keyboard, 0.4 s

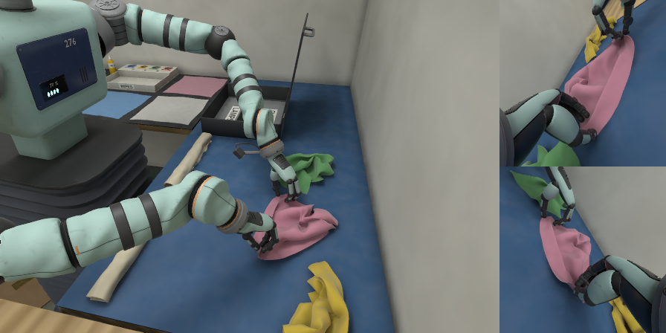R 19 493 404, 4 100 1, 96 -4 26, 0, tips 13 36 102, 17 48 104, 3 46 104. L 89 514 586, 3 100 -3, -71 4 70, 21, tips 13 -22 104, 18 -54 104, 4 -56 105. Base. Camera 527, 0 58 81, 100 0 0

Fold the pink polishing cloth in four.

L> d1 f1 s1 x12 thumb 1 -8 -1 index 0 4 -1 middle 0 2 -1
